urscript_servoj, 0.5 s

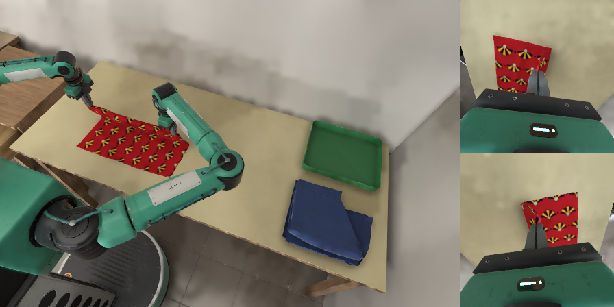R joints 87 43 -86 103 -91 93 -28, 581 -202 150, -1 -1 -100, -100 3 1, 2. L joints 87 46 -85 104 89 -93 -30, 581 220 158, 0 -1 -100, 100 4 0, 2. Torso joints 600. Base. Camera 26 -628 1006, 52 16 -84, 34 -94 4
servoj([1.5268, 0.7585, -1.5094, 1.8046, -1.5904, 1.6179, -0.4931]) # right
rq_move(251) # right
servoj([1.5182, 0.8050, -1.4761, 1.8190, 1.5507, -1.6224, -0.5237]) # left
rq_move(251) # left
set_torso([0.600])
set_base([0.000, 0.000, 0.0000])

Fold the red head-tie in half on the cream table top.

servoj([1.5271, 0.7590, -1.5095, 1.8052, -1.5911, 1.6180, -0.4944]) # right
rq_move(255) # right
servoj([1.5184, 0.8055, -1.4761, 1.8193, 1.5502, -1.6224, -0.5250]) # left
rq_move(252) # left
set_base([-0.001, 0.000, 0.0001])
